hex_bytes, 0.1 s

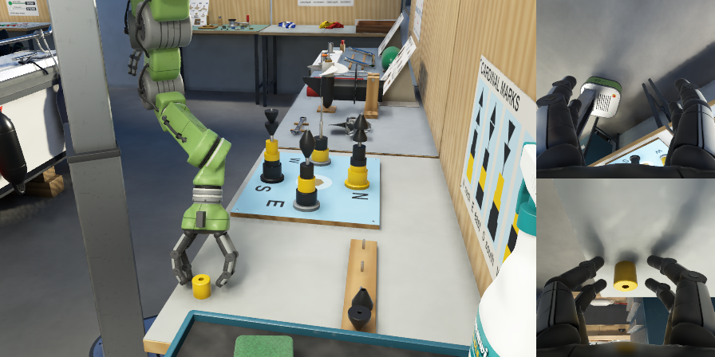R -136 570 818, -5 90 -42, 99 -1 -14, 57, tips 19 -36 147, 18 37 147, -18 37 146, -18 -37 147. L -435 341 1811, 0 100 0, 81 0 59, 126, tips 18 74 147, 18 -74 147, -18 -74 147, -18 74 147. Base. Camera 598, -1 40 92, 100 1 0

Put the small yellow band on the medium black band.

800800800800800800A2780078481A8008C78278008C6827800739827800800800800800800000800800800800800800800800800800800800800800800
